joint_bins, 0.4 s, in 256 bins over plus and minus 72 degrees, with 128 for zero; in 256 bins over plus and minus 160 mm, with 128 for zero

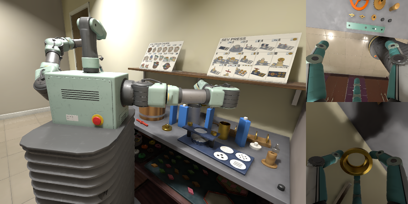R joints 91 87 -93 103 -147 57 116, 542 -606 924, 75 -30 -59, 24 95 -19, 70, tips 0 -46 146, 36 21 146, -36 21 146. L joints 128 32 -116 63 -105 126 -108, 559 291 1095, 0 0 -100, 0 -100 0, 142, tips 0 82 147, 71 -41 147, -71 -41 147. Torso joints 249. Base. Camera -539 -323 1213, 95 10 -28, 11 -99 4

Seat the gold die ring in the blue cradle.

135 142 146 144 142 165 69 100 128 128 128 128 128 128 128 128 128 128 128 128 128 128 128 128 255 128 128 128 128 128 128 128 128 128 128 128 128 128
